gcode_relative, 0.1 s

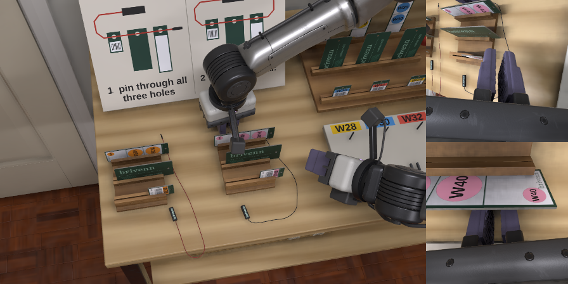R 415 -50 14, 0 0 -100, 96 30 0, 12. L 263 75 88, 55 -60 -59, -78 -11 -62, 8. Base. Camera 475 443 884, -3 -46 -89, -100 4 2

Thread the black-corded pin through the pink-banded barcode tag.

T1 G91 G1 X-0.2 Y-0.4 Z-2.0
T2 G91 G1 X0.0 Y0.0 Z0.0 A0.0 B0.0 C0.0 S8.9
